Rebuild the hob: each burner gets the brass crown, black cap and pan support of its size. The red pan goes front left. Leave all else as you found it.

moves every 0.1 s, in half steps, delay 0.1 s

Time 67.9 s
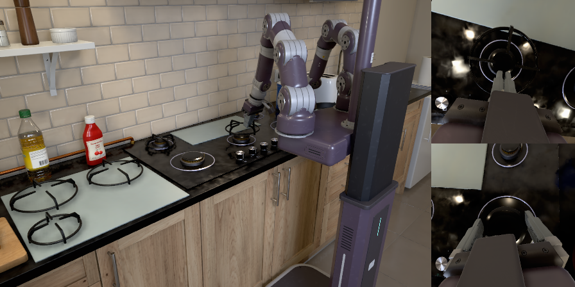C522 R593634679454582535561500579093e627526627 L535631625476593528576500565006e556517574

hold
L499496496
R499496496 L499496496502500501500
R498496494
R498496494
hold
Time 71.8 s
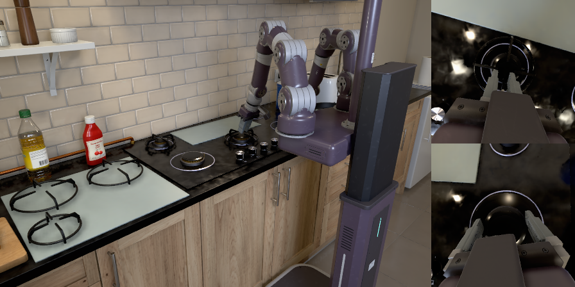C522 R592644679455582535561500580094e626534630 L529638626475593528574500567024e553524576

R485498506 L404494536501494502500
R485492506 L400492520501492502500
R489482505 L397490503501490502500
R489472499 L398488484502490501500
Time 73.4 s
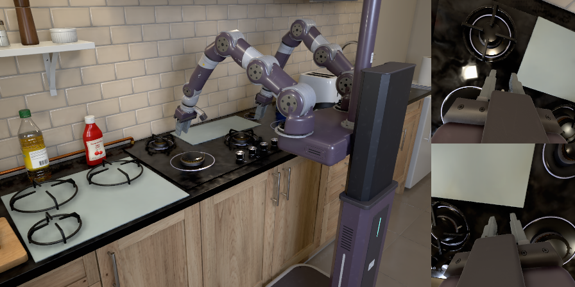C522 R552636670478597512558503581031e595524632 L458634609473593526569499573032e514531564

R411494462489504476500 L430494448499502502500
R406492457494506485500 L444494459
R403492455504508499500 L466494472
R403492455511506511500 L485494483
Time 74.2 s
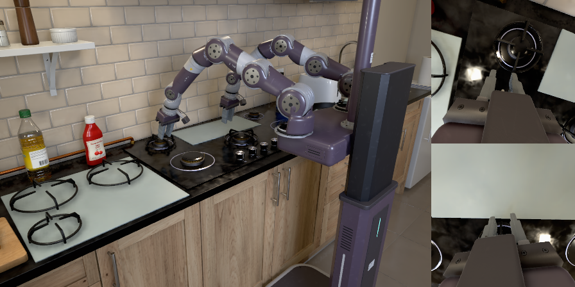C522 R509634651484597518567497575031e572539617 L442633598473593526569500572032e505535556

R417492452510510516500
R433494460508508514500
R458494474505504511500
R479496485502502508500
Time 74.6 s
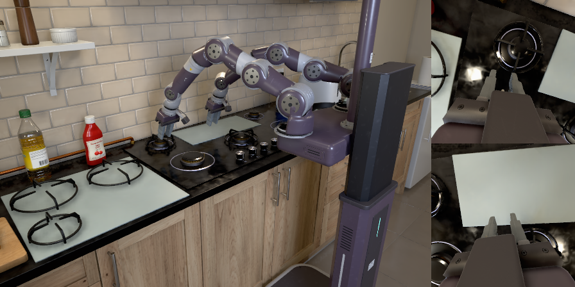C522 R492633641476594526572498570031e565546608 L442633598473593526569500572032e505535556

R495496495
hold
hold
R502498499
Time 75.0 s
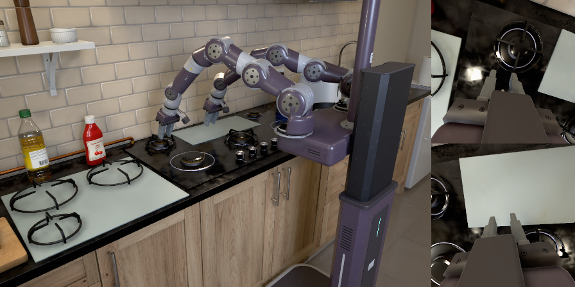C522 R490632640474593527572500569031e565547606 L442633598473593526569500572032e505535556

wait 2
L504496499
R504498501
R507498502
R507498502
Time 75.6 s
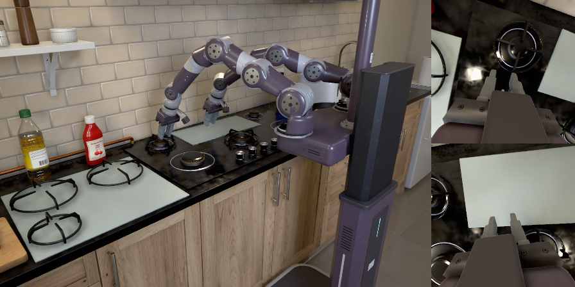C522 R490633640474593527572500569031e565547606 L442633598473593526569500572032e505535556

hold
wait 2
B500502500
B499508500
B497515500
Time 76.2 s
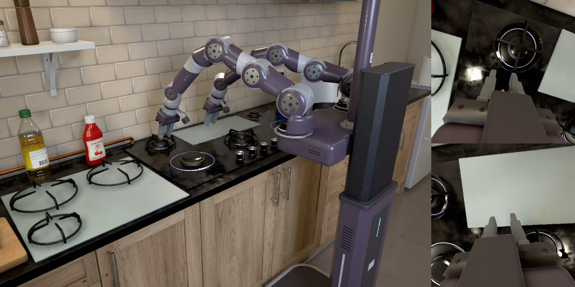C522 R491633640474593527572500569031e565547606 L442633598473593526569501572032e505535556

B496522500
R500498494 L498498494502500499500 B495529500
B494536500
B493542500
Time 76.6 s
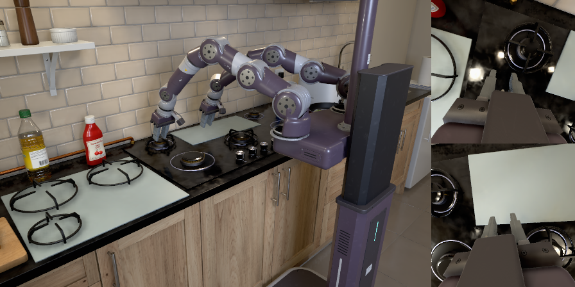C522 R485632633474593527572500569031e559547599 L436632591473593526569500572032e499535549

L501500498 B492547500
B492551500
B491555500
B490560500
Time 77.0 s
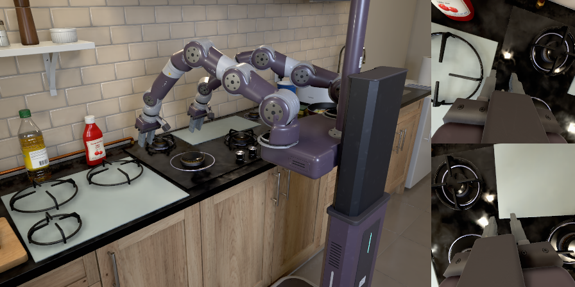C522 R472633617474593527572500569031e546547583 L423633575473593526569500572032e486535533

B490562500
B490563501
B489564501
B489566500
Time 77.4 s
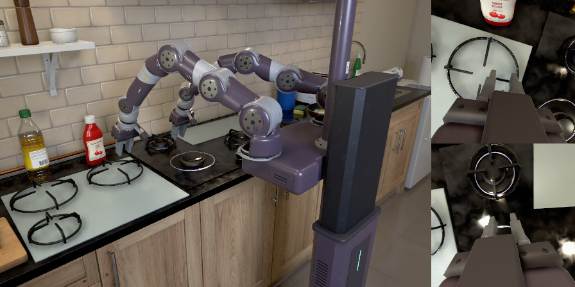C522 R454633595474593527572500569031e528547561 L405633553473593526569500572032e469535511

B489566500
B489564500
B490562500
B490559500
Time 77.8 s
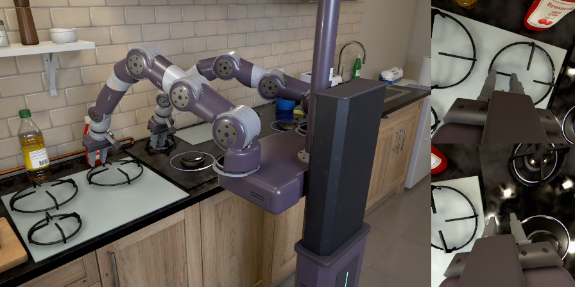C522 R435633572474593527572500569031e510547538 L387633529473593526569500572032e450535488

B491556500
B491552500
B492547500
B493541500
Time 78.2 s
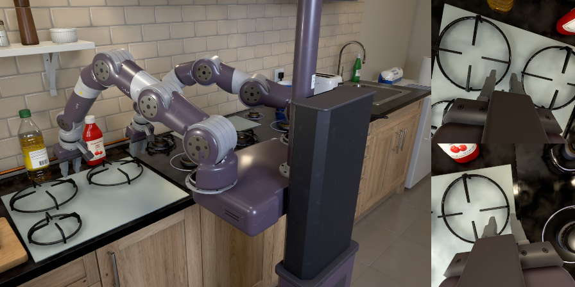C522 R419633552474593527572500569031e494547518 L371633510473593526569500572032e434535468

B494536500
B495530500
B496523500
B498516500
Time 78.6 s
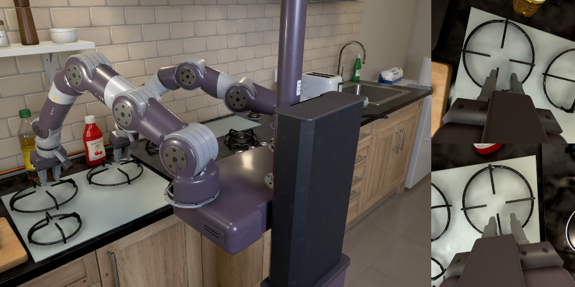C522 R409633539474593527572500569031e483547505 L360633496473593526569500572032e424535455

B499509500
hold
hold
hold
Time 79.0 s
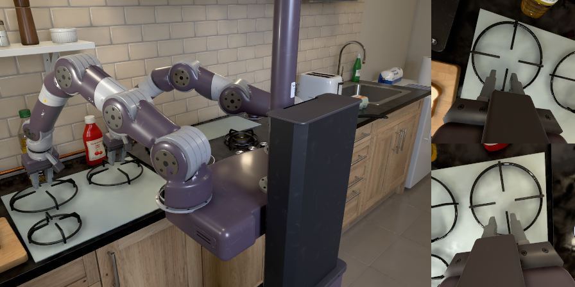C522 R406633535474593527572500569031e480547502 L357633493473593526569500572032e421535451

hold
hold
hold
hold
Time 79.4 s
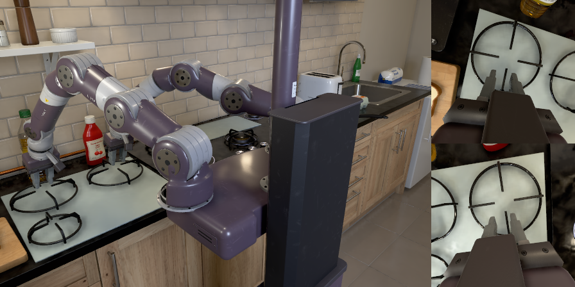C522 R406633535474593527572500569031e480547501 L357633493473593526569500572032e421535451

hold
hold
hold
hold
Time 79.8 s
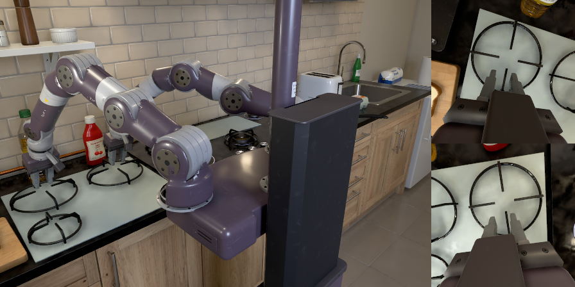C522 R406633535474593527572500569031e480547501 L357633493473593526569500572032e421535451

hold
hold
L506498500
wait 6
R505514509500504500500 L501514512500502500500
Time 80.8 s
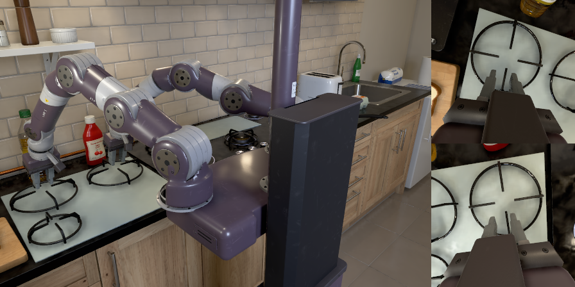C522 R406633535474593527572500569031e480547501 L358633493473593526569500572032e421535451

R503530518500508500500 L502530522
R502542514 L502542516500502500500
R503542505 L502544508
R504526501 L502528501
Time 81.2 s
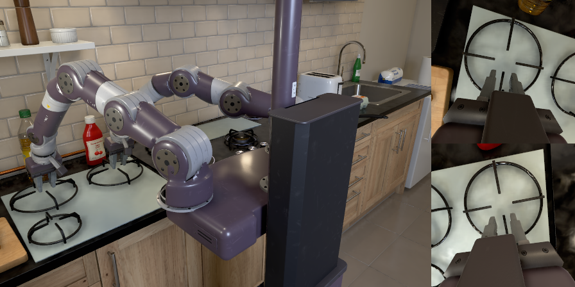C522 R406639538476593528574500567031e479552503 L358639496474593526570500571032e419540454

R504510499 L504510499
R504500499
hold
hold
